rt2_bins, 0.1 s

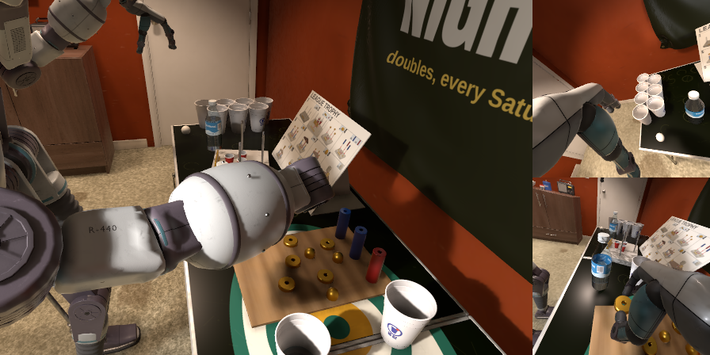R 509 -244 108, -30 13 -94, 34 94 2, 19, tips 24 31 133, 25 86 135, 8 55 82. L 313 581 375, 2 2 -100, -87 -50 -3, 119, tips 21 14 152, 30 -130 154, 6 -130 154. Base. Camera 333 -846 624, 26 81 -52, 96 -28 5

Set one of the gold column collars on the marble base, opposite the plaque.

0 134 145 136 128 128 131 246 128 129 128 129 127 128 128 128 128 128 128 128 128 128 128 0 128 128 128 128 128 128 128 128 128 128 128 128
